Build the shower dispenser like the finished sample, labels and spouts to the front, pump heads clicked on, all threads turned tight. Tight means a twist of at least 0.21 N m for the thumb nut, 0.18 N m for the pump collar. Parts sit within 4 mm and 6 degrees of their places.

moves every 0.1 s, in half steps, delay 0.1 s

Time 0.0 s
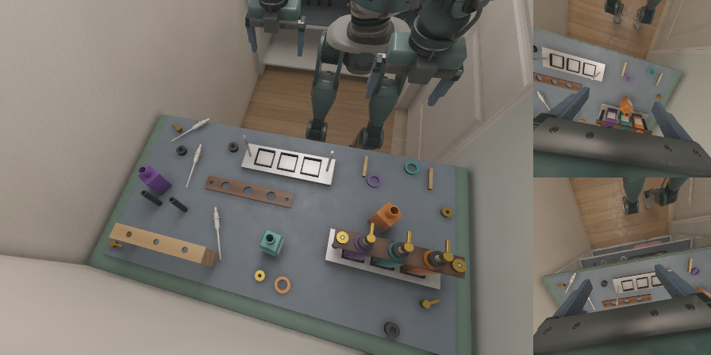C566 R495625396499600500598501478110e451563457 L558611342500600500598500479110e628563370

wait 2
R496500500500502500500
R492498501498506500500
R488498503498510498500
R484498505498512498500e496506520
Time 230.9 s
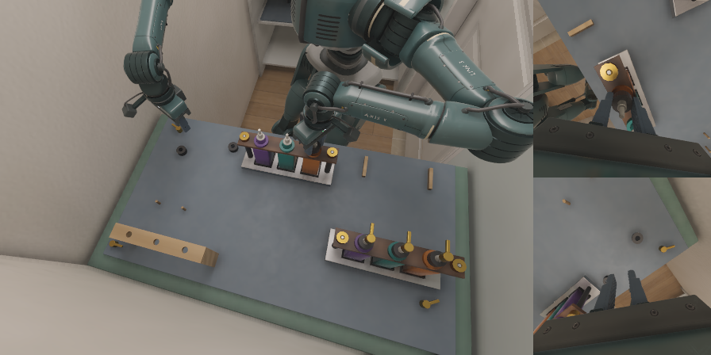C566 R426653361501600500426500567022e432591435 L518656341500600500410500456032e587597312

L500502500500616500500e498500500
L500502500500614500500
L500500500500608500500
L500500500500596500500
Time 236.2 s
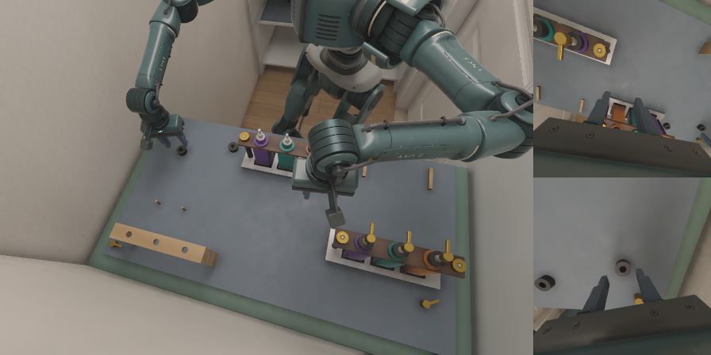C566 R409682363500600500400500497047e431609433 L517636299500600500401500514041e589594313

hold
hold
hold
R498516500
R498532500
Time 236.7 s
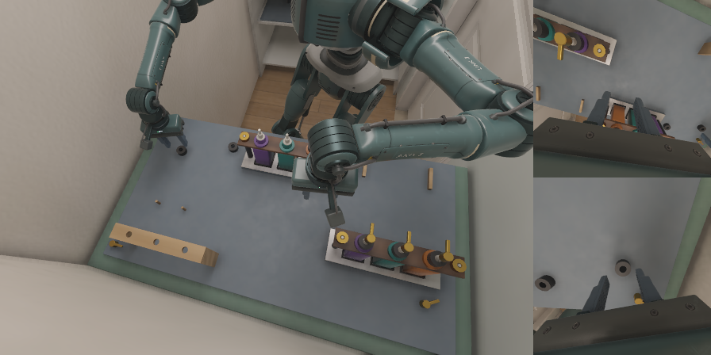C566 R409682363500600500400500497047e431610433 L517636299500600500401500514041e589594313

R500542500
R500542500
R500534500
R500524500
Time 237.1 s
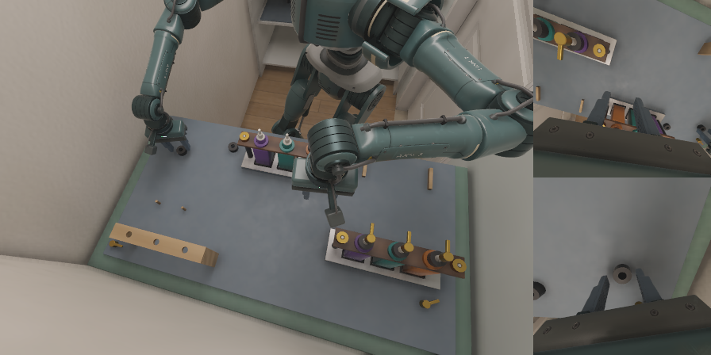C566 R409691364500600500400500497047e432615431 L517636299500600500401500514041e589594313

hold
R500504500
R500500500500500500479
hold
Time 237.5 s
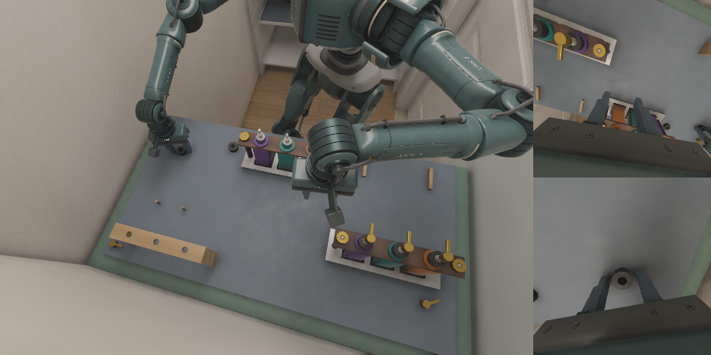C566 R409693364500600500400500497047e432616431 L517636299500600500401500514041e589594313

hold
hold
hold
hold
R500476500500496500493
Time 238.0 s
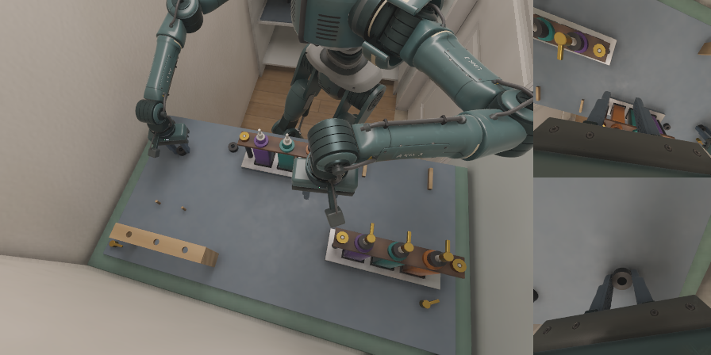C566 R409693364500600500400500497032e432616431 L517636299500600500401500514041e589594313

R506450498500488500504
R533432492500470500500
R565428487500454500500
R585430485500446500500
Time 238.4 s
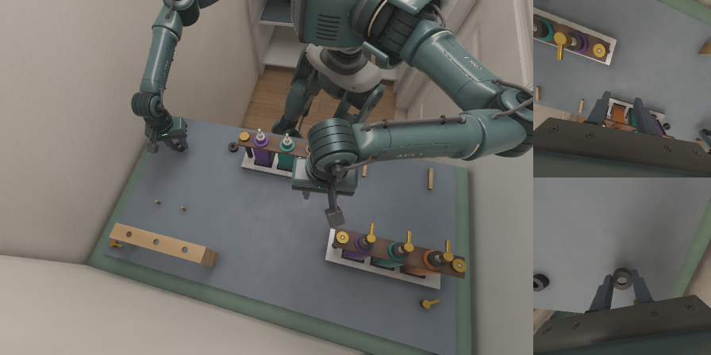C566 R414681362500600500402500480032e430607434 L517636299500600500401500514041e589594313

R596436483500444500500
R600438482500442498500e511458491
R598438481500442498500e517458481
R598438481500442498500 L500500500
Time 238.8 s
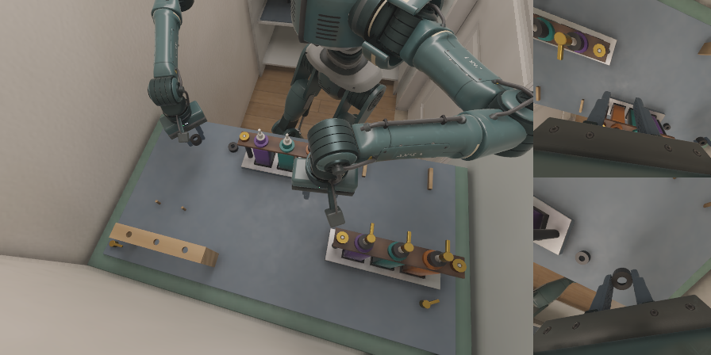C566 R435667358500600499420500441032e432598432 L517636299500600500401500514041e589594313

R600438482500442500500
R600438482500442500500
R598440481502442500500
R598438481500442500500
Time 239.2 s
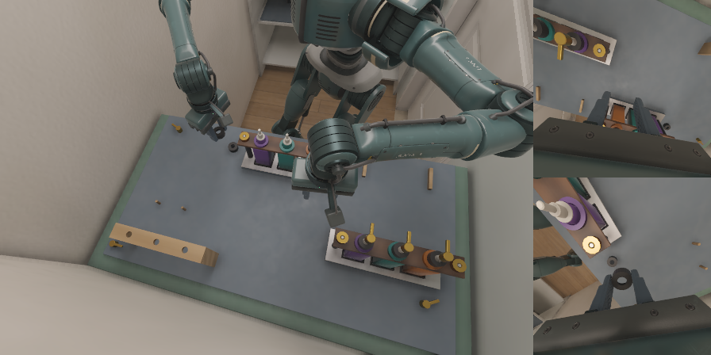C566 R457653354500600499454499411032e439591426 L517636299500600500401500514041e589594313

R598438481500442500500
R600438482500442498500
R600440480500442498500
R600442480500440500500
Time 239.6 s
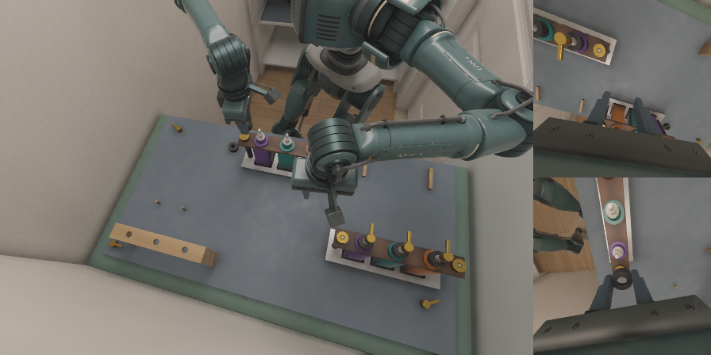C566 R479639350501600499497499400032e450585417 L517636299500600500401500514041e589594313

R594454483500440500500
R577496486500442500500
R555542488500446500500
R529558494500462500500
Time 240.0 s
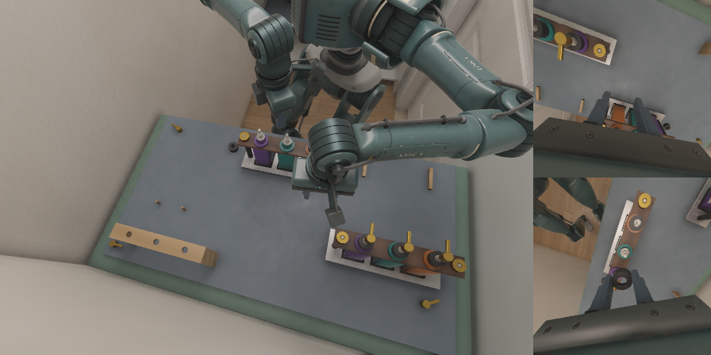C566 R498634346500600500541500409032e460586410 L517636299500600500401500514041e589594313

R508550499500482500500
R500528500
hold
hold
